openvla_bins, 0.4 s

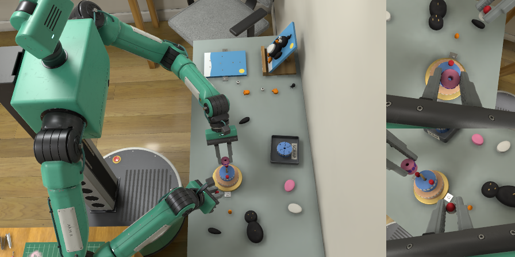R 84 223 1468, 59 -2 81, 63 63 -45, 17. L 117 115 1549, 16 94 31, -99 16 4, 30. Base. Camera 1521, -11 -50 -86

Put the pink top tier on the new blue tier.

128 128 128 128 128 128 0 130 142 126 128 128 128 66 128 128 128
